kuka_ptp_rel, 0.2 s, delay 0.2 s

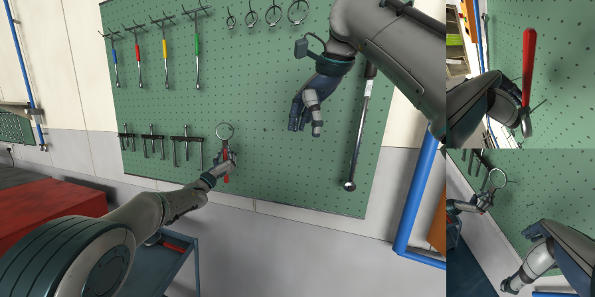R joints 156 7 30 22 13 -124 47, 526 -208 1428, 0 0 -100, 100 0 0, 93, tips 15 -10 122, 21 103 119, 4 105 123, -13 105 119, -28 102 98. L joints 139 -9 9 71 -52 75 -104, 744 -14 1318, 74 0 67, 1 100 -1, 12, tips 18 -34 121, 21 -62 123, 5 -60 122, -12 -55 120, -27 -58 108. Torso joints 750. Camera 142 0 1460, 98 -1 -21, -1 -100 0

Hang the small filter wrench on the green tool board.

R: PTP_REL {A1 0.14, A2 0.05, A3 -0.01, A4 0.21, A5 -0.04, A6 0.08, A7 0.00}
L: PTP_REL {A1 -6.47, A2 -1.05, A3 -0.57, A4 -10.51, A5 0.14, A6 -4.19, A7 2.87}
L: GRIP(0.4)
